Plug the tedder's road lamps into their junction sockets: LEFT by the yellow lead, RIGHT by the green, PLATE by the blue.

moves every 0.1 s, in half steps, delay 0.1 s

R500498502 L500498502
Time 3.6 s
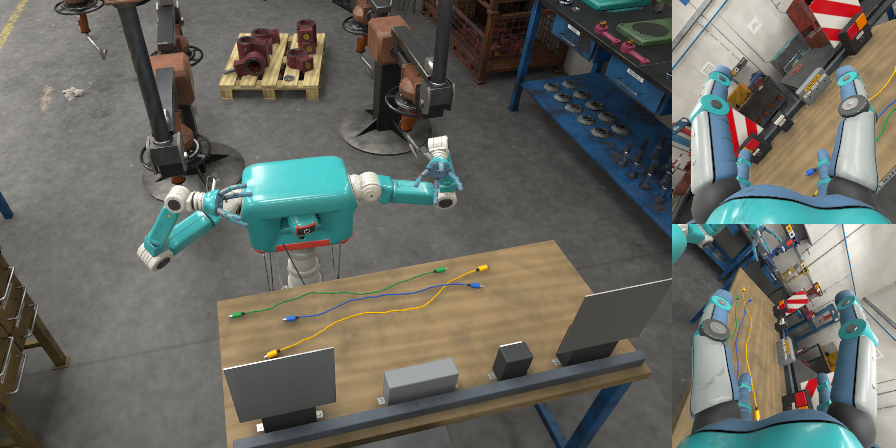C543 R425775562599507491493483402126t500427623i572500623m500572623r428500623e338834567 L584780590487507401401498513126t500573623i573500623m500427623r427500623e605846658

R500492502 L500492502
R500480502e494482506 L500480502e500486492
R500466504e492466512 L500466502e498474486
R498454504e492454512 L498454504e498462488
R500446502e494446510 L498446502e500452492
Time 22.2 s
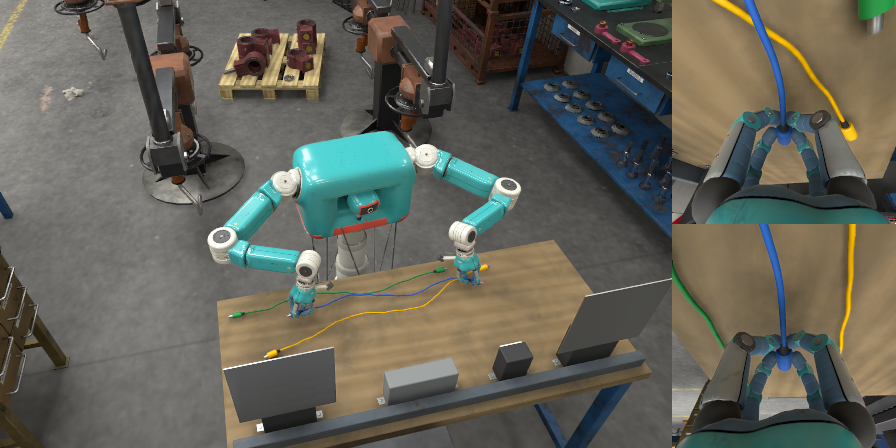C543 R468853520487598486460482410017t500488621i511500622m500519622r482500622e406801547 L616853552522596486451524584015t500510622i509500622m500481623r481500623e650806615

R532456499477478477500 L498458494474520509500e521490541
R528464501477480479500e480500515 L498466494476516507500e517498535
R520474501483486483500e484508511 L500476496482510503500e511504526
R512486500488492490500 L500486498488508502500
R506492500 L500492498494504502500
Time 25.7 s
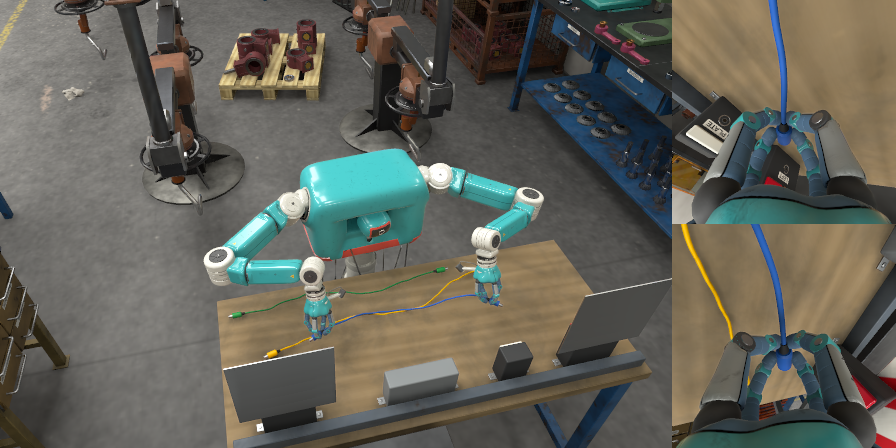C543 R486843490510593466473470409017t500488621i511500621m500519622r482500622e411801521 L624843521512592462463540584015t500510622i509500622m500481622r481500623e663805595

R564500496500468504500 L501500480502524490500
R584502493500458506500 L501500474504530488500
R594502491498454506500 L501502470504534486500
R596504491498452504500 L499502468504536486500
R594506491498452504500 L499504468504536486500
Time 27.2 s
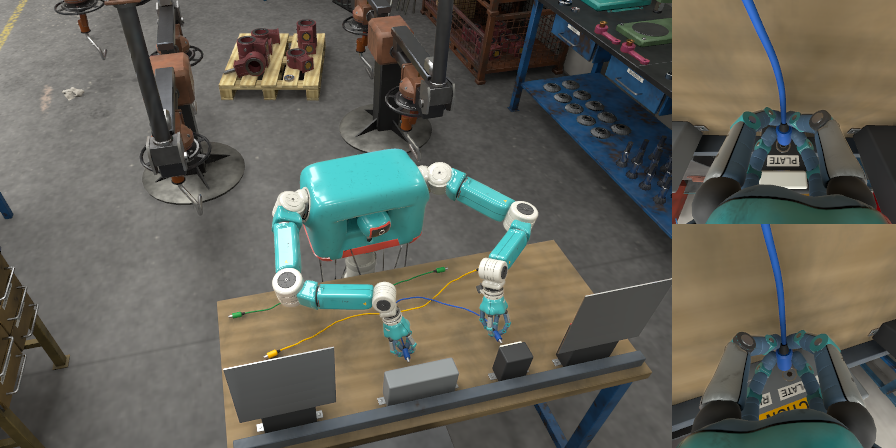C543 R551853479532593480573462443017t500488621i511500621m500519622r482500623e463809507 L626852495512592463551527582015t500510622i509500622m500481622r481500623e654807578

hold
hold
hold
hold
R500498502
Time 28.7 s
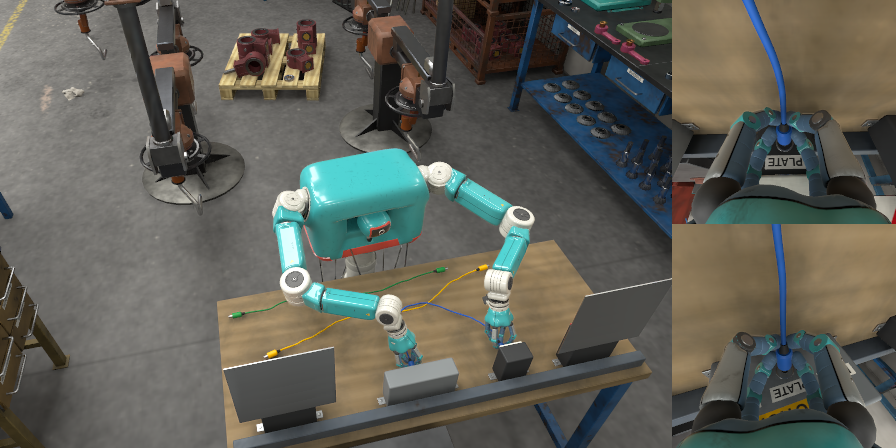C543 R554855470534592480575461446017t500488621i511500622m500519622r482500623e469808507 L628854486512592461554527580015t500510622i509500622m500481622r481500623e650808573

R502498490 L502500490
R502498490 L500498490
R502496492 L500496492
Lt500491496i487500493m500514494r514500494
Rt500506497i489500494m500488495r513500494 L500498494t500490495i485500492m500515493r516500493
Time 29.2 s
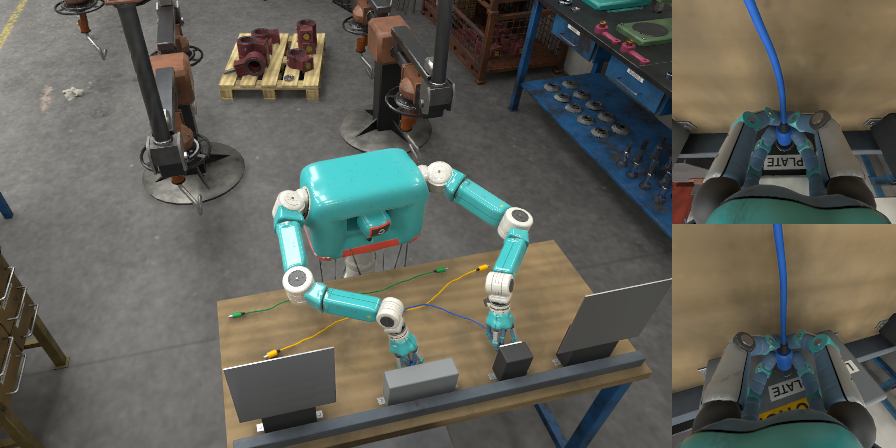C543 R554855468534592480575461446017t500488621i511500622m500519622r482500623e470808508 L629855485512592462554527580015t500510622i509500622m500482622r481500623e648808572

Rt500507497i488500493m500486494r515500493 Li485500491m500516492r517500492
Rt500508496i486500492m500485493r516500492 Lm500516493
hold
R500498494t500513492i479500486m500477487r524500486 L502496494498500500500t500485490i477500485m500523487r524500487
R500498490496502500500t500517489i474500481m500472482r530500481 L502498490496500500500t500481487i472500479m500529482r530500482
R500500486m500471482 L502500486496500500500t500481487m500529481r530500481
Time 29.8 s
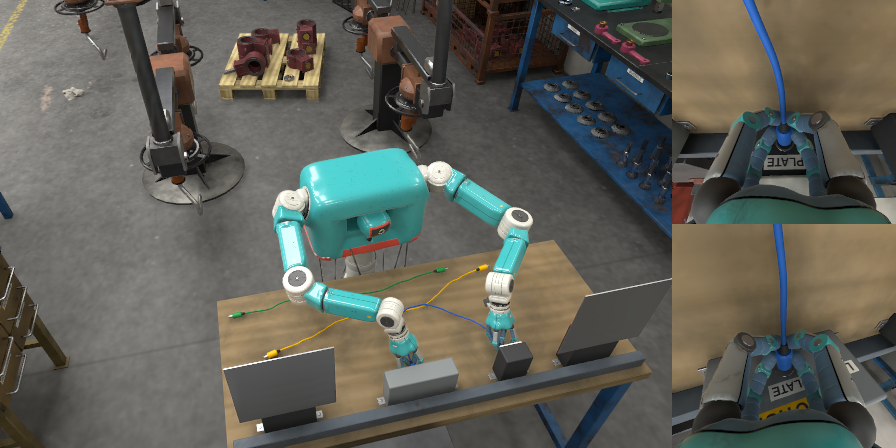C543 R554855468534592480575461446015t500490621i510500621m500518622r482500622e471808508 L629854484512591461554527580013t500508622i508500622m500482622r481500622e648808572

R501500482494502498500i474500481 L502500484494500500500i473500479m500529481
R501500480494502498500 L505500480494500498500
R501500474494502498500 L505500476494500498500
R501502470494502500500r529500481 L505502474494500500500
R501502466 L507502470
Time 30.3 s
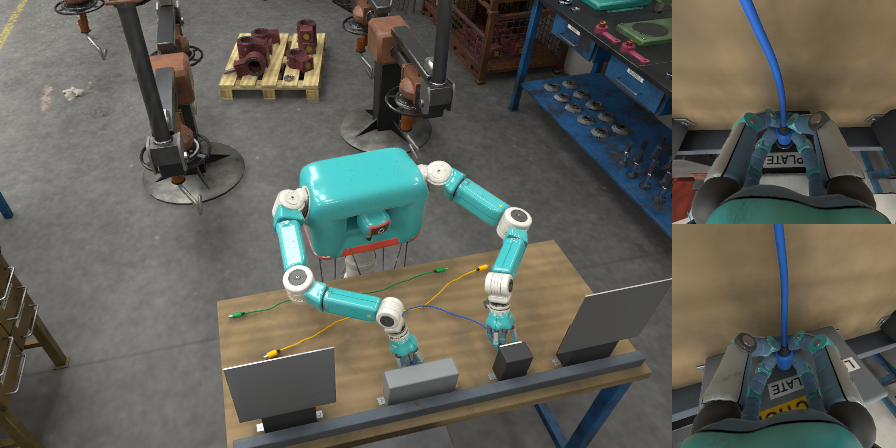C543 R555855467535591476574458447014t500490620i510500621m500518622r483500622e471809508 L629855483513590458554529579011t500507621i507500621m500483621r482500622e648809572

R501500466 L507500468
hold
R499498472
hold
R499498474
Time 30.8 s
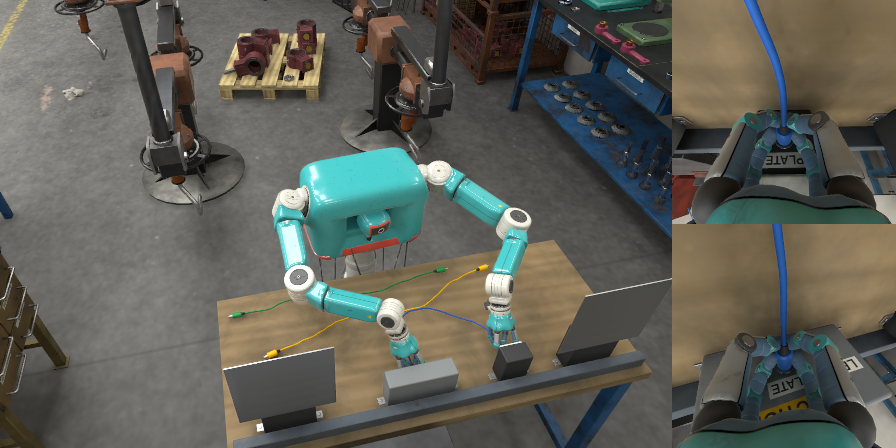C543 R555856465534591475574458448014t500490621i510500621m500518622r483500622e472809508 L630855482513589457554530578011t500507621i507500621m500483621r482500622e648809571

R499498474496504498500 L505498476496500500500
R499500474 L505500476494502500500
R499500474494502498500 L505500476494502500500
R499500472
R499500472 L505498478496500500500
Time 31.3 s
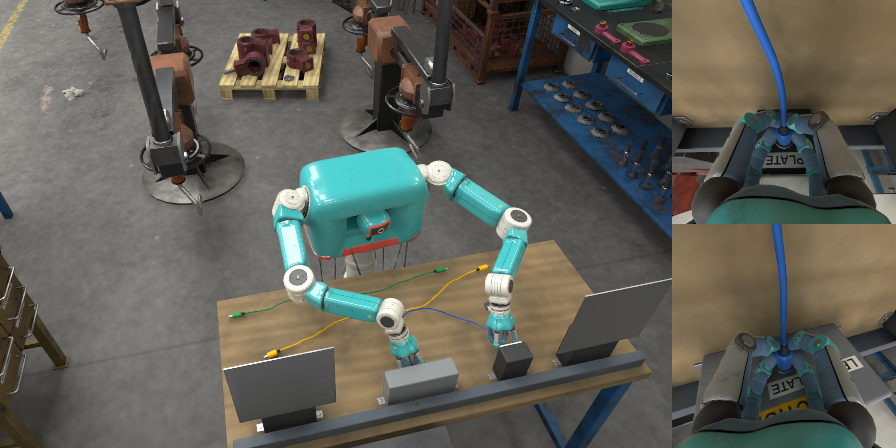C543 R555856465535590473573456448014t500490621i510500621m500518622r483500622e471809508 L630855482513588454555532577011t500507621i507500621m500483621r482500622e648810572

hold
hold
R498500488m500473483 L502498490i475500480m500528483r528500482
R498498500t500506495i486500490m500483490r518500489 L500498502t500494495i487500490m500517491r518500490
R498498502498502500500t500486502i510500500m500504499r496500499 L500498504t500514501i512500500m500496499r497500499
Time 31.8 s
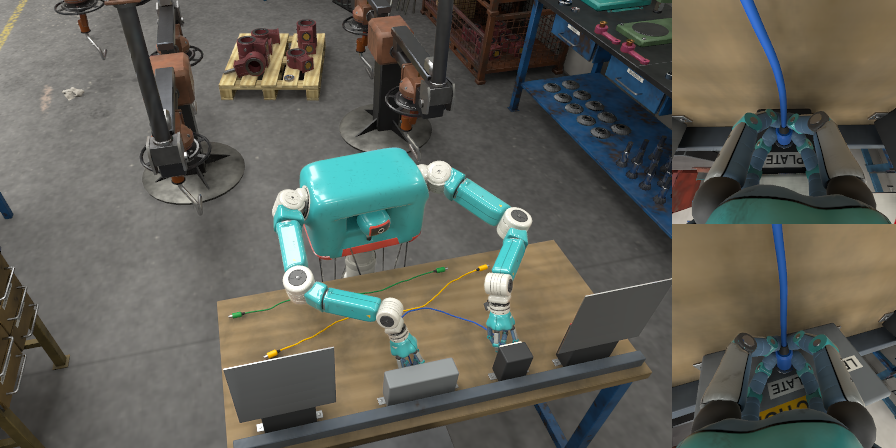C543 R555856465535589472573455448014t500491620i509500621m500518622r483500622e469809507 L630855482513587453555533577011t500507621i506500621m500483621r482500622e650810574

Rt500472503i528500502m500519501r480500501 L500498502t500531502i527500502m500480501r481500501
Rt500471503i532500502m500522501r477500501 Lt500531502i534500502m500477501r478500501
R498496502m500523501r477500501 L500496504t500522501i528500502m500476501r477500501
R488488512500504500500t500492500i512500501m500512501r489500501 L495488518500496502500i515500501m500489501r489500501
R469476519500508500500i503500500m500510501r493500500 L495478536500492504500i505500500m500497500r497500500
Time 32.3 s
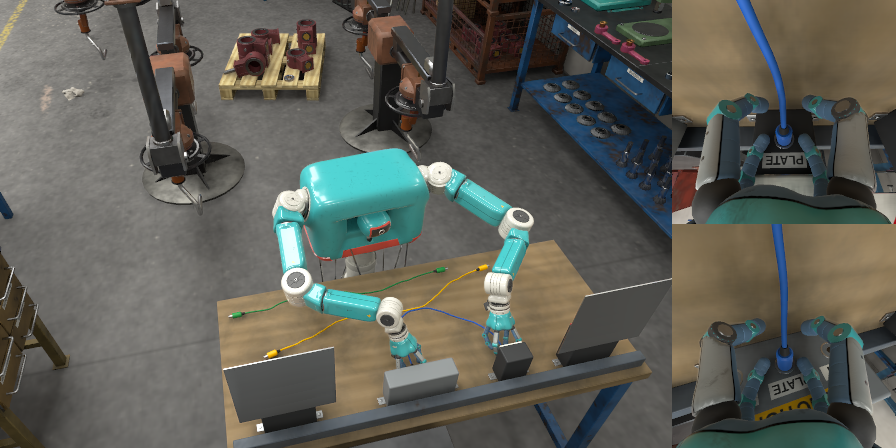C543 R555856466535589472573455448058t500462623i536500623m500534622r465500623e469809507 L630855483513587453555533577061t500537623i535500623m500463623r463500623e650810574

R441468528504516500500m500506500r499500500e440482492 L494466558500480510500e529480533
R417464531504524500500m500499500r501500500 L494460574500466516500m500502500
R403464529504530500500 L496462578499460520500r501500500
R399470523506532500500 L498468572499460520500
R397474517506534500500m500498500 L500474564499460520500
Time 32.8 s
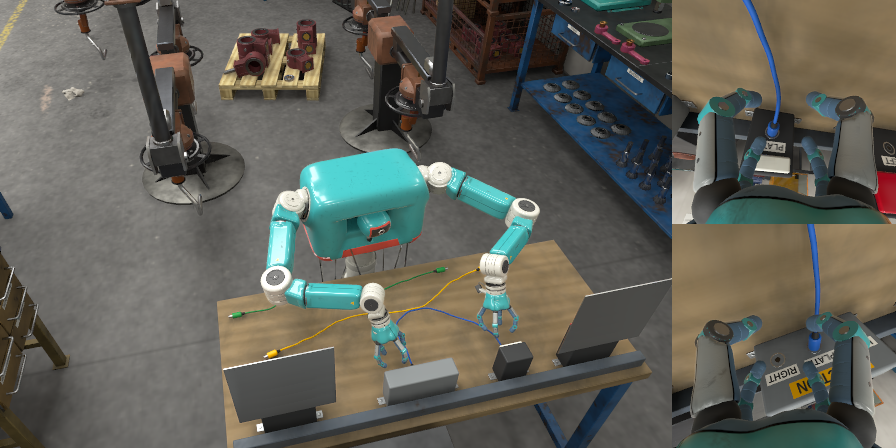C543 R537849472530590468562456435068t500460623i540500623m500542623r459500623e452806506 L628847498513588455532539586067t500540623i540500623m500460623r460500623e657806583

R395478515504536498500 L498478560499458520500
R393480515502536498500 L500482558499458520500
R394484513504536498500e413480527 L500484556499458520500
R394486509504536498500 L500488554499458518500
R394488505502536498500 L500488552499458518500
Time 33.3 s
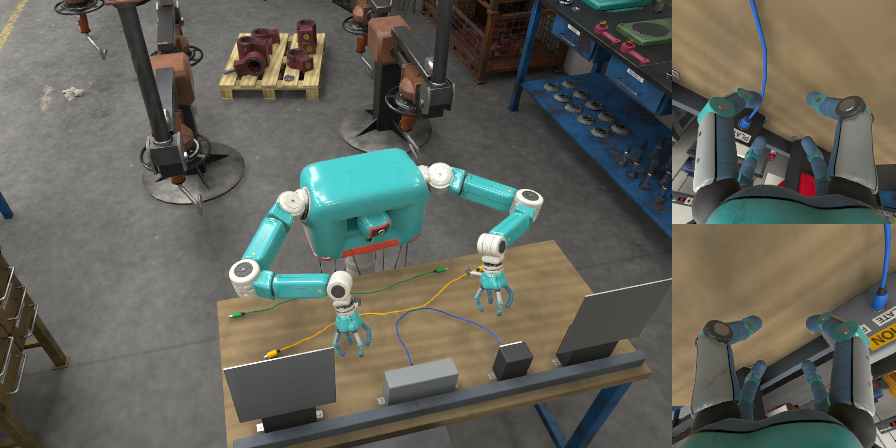C543 R505843476518591463533459415066t500460623i540500623m500540623r460500623e424801513 L628842516514590460485542589066t500540623i540500623m500460623r460500623e663804595

R394492503502536496500 L502492550499456518500
R394494503502538496500 L503494548497456518500
R394498501502538496500 L503496546497458518500
R394500499500538496500 L503498544498458516500
R392504497500538496500 L503502540498456516500e507490526
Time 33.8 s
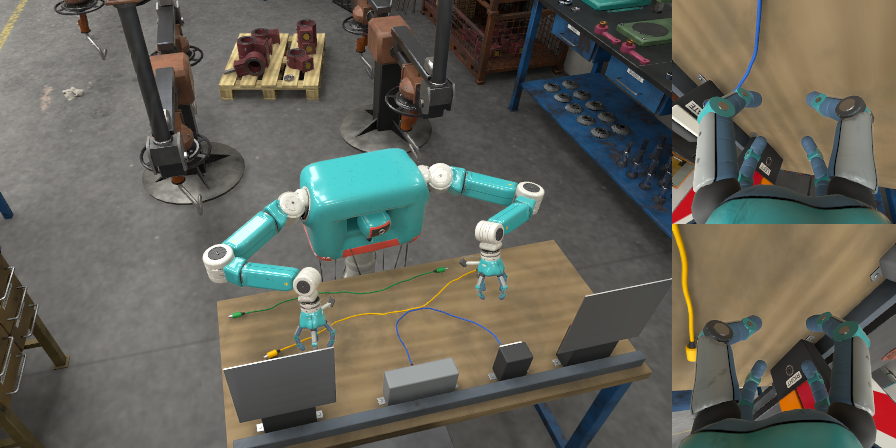C543 R479842476508591460503460409066t500460623i540500623m500540623r460500623e407797523 L628841528514592463448539576066t500540623i540500623m500460623r460500623e666803602

R394506495500536496500e446472558 L503504540500456516500
R400508493500534496500e452472557 L505504536498458516500
R408510491498532496500e464476549 L505506532498462514500
R432510494498526496500e477482535 L503506524498472510500
R458504495500516498500 L502504514500482506500
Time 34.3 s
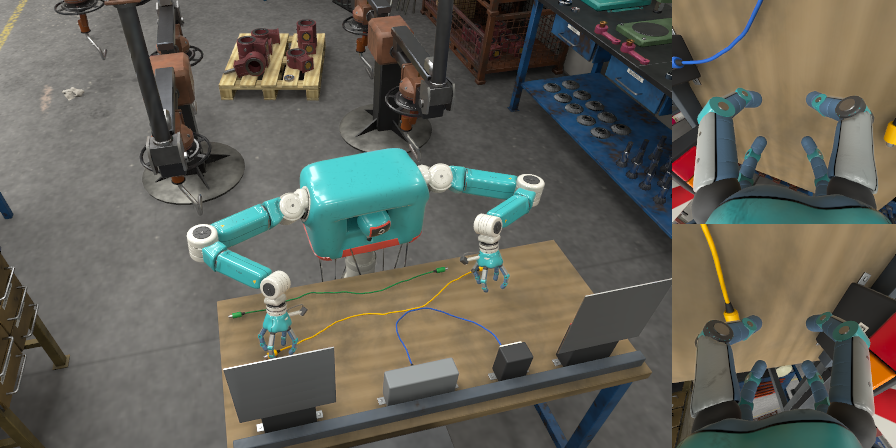C543 R449845474497591458469460414066t500460623i540500623m500540623r460500623e392790540 L629843538515593466416530546066t500540623i540500623m500460623r460500623e668802611

R480500497 L502500506
R494500500500502500500
hold
hold
hold
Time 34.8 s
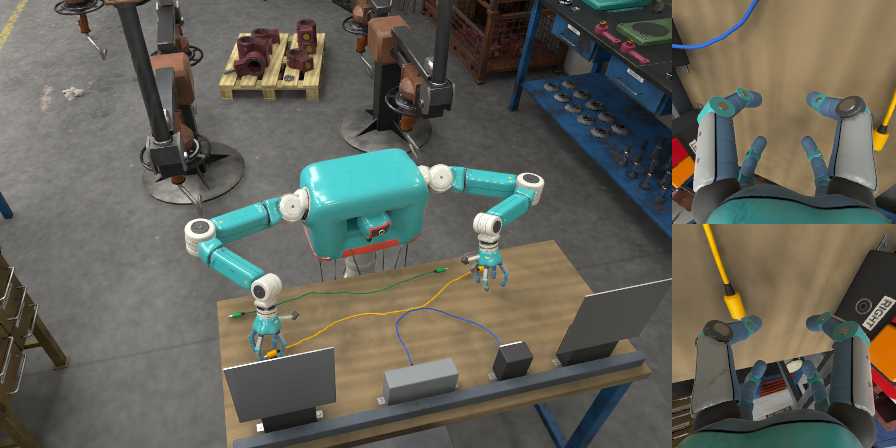C543 R445845474496591459464460416066t500460623i540500623m500540623r460500623e392789541 L629843540515593467413529541066t500540623i540500623m500460623r460500623e668802611

hold
hold
hold
L498498500
hold
hold
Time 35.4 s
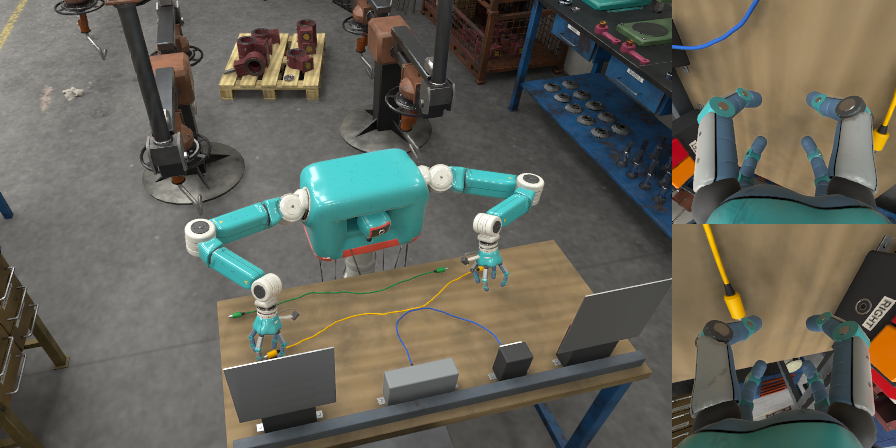C543 R445845474496591459464460416066t500460623i540500623m500540623r460500623e392789541 L629844539515593467413529541066t500540623i540500623m500460623r460500623e668802611

hold
B496500502
B484500507
B469500516
B457499522
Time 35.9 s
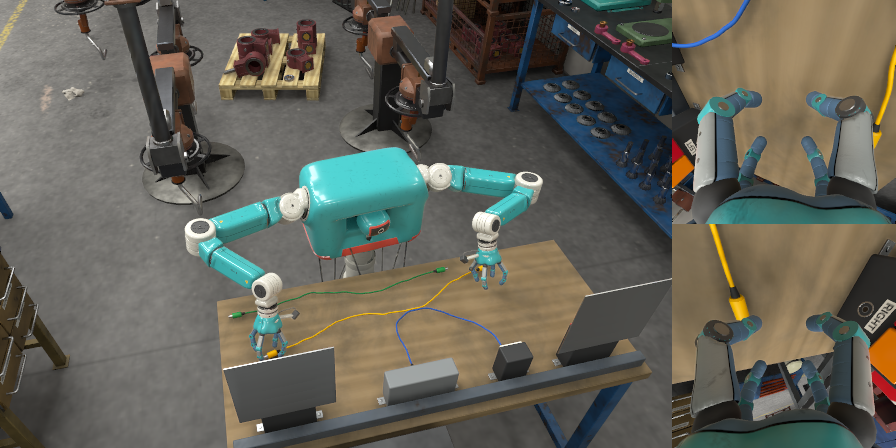C543 R446846478496591459466460415066t500460623i540500623m500540623r460500623e391789546 L628844547516593468413528540066t500540623i540500623m500460623r460500623e665802620

L500494510 B452500526
R502498502 B453500526
B460501526
B472501520
L500498496
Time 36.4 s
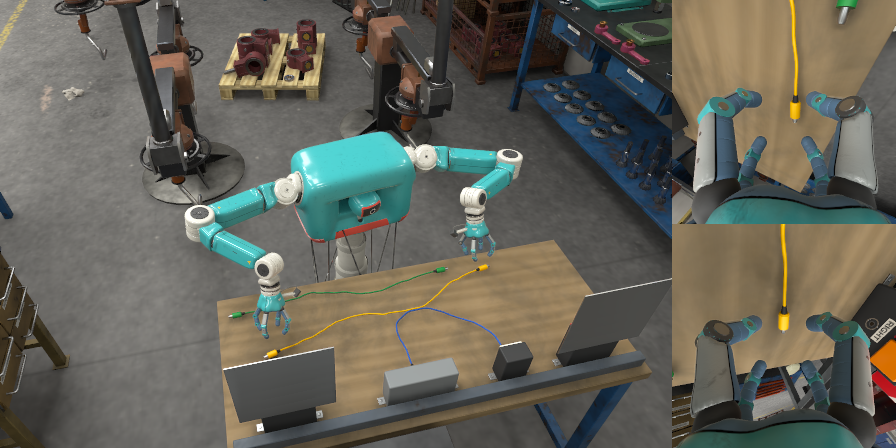C543 R447845496499591458471460413066t500460623i540500623m500540623r460500623e388789558 L625843577518593468410529534066t500540623i540500623m500460623r460500623e658802651

R500500494
hold
L498498498
hold
hold
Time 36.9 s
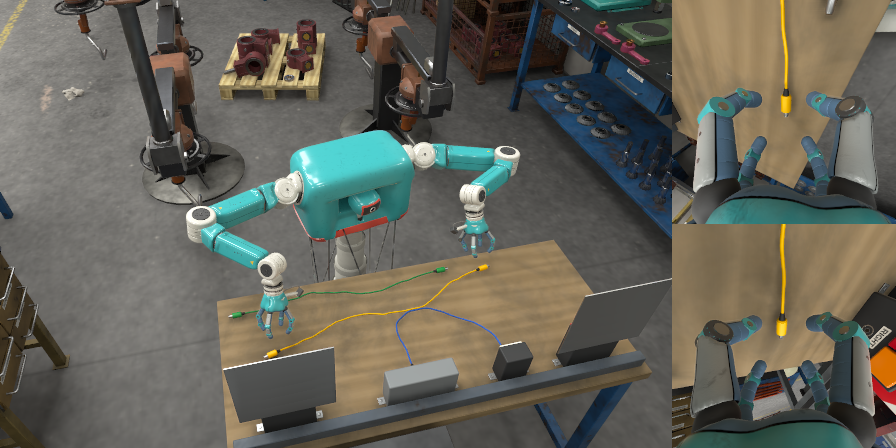C543 R449845495500591458473460413066t500460623i540500623m500540623r460500623e389789557 L626843578518593469410529532066t500540623i540500623m500460623r460500623e657802654

hold
hold
hold
hold
R500502494506500502500t500505500i495500500m500495500r505500500 L502502496506500500500t500495500i495500500m500505500r505500500 B500500500
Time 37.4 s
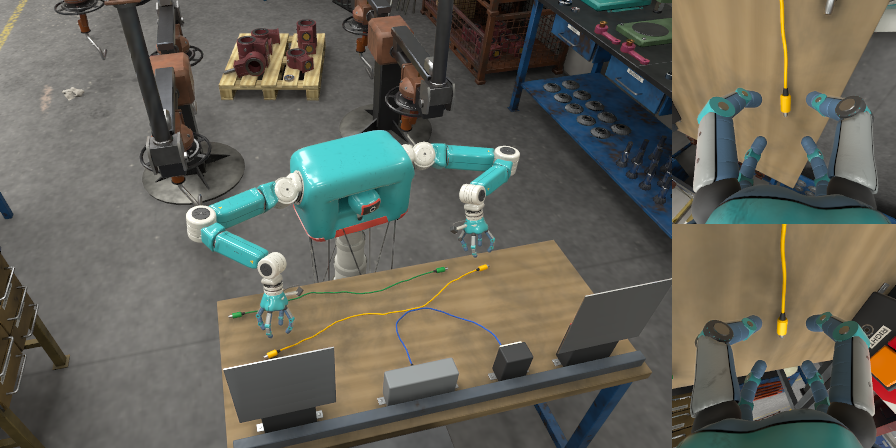C543 R449845495500591458473460413066t500460623i540500623m500540623r460500623e389789557 L626843578518593469410529532066t500540623i540500623m500460623r460500623e657802653

R498506488514502504500t500512500i488500500m500488500r512500500 L504506490514500502500t500488500i488500500m500512500r512500500
R501510480522504507500t500512500i488500500m500488500r512500500 L506512484522498505500
R501512476528504507500t500503499i496500499m500496499r504500499 L509516480528498505500t500498500i497500500m500503500r503500500
R501516474532504509500t500510496i485500495m500485495r515500495 L509518478532498503500t500491497i486500496m500513496r514500496
R499520474532504509500t500502499i498500499m500498499r503500499 L507522478530498503500t500499500i498500500m500502500r502500500
